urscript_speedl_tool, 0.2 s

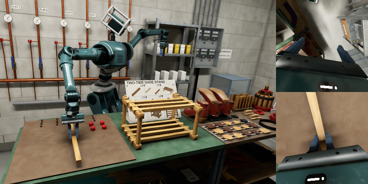R -303 531 890, 9 97 -21, -92 0 -40, 21. L 244 161 1838, 0 100 0, 33 0 94, 110. Base. Camera 578, 2 28 96, 100 -7 0

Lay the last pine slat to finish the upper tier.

speedl(in_tool([0.026, -0.123, -0.186, 0.11, 0.02, -0.36]), a=5) # right
rq_move(255) # right
speedl(in_tool([0.000, 0.000, 0.000, 0.00, 0.00, 0.00]), a=5) # left
rq_move(0) # left
set_base([0.000, 0.000, 0.00])
